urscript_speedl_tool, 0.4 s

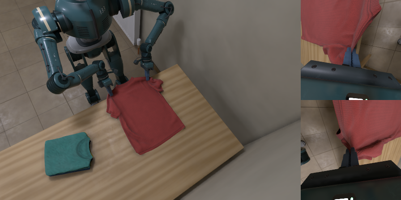R -159 1194 612, 31 84 -46, 53 -55 -65, 3. L 77 1193 741, 9 80 -59, -38 57 73, 3. Base. Camera 2010, 7 90 43, 100 -8 0

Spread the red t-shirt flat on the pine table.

speedl(in_tool([-0.004, -0.004, 0.002, 0.01, -0.02, 0.02]), a=5) # right
rq_move(255) # right
speedl(in_tool([-0.007, 0.006, 0.000, -0.01, 0.00, -0.03]), a=5) # left
rq_move(252) # left
set_base([0.000, 0.000, 0.000])
